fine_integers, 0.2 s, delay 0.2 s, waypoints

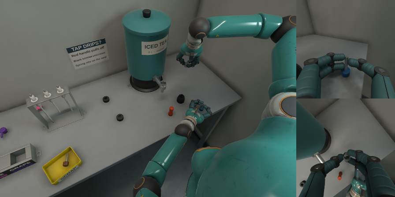R 462 -397 233, 20 -28 -94, -81 -59 0, 7, tips 0 -12 145, 12 12 146, -12 12 146. L 307 -396 42, 8 -98 -16, -100 -8 -1, 5, tips 0 13 129, 12 -9 130, -12 -9 130. Base. Camera 174 204 756, 41 -47 -78, -74 -67 1
46206,-39689,23334,26267,-13359,4583,709,0,-1206,14493,1151,1227,14572,-1151,1200,14646,30738,-39558,4159,13864,-12937,11909,518,0,1323,12934,1152,-907,13039,-1152,-904,13034,0,0,0

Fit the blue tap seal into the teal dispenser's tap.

46226,-39626,23319,26304,-13278,4608,0,0,-806,14393,1152,769,14401,-1152,500,14446,30705,-39456,6106,13878,-12947,11890,30,0,-221,11976,1152,318,12327,-1152,324,12322,-3,31,0
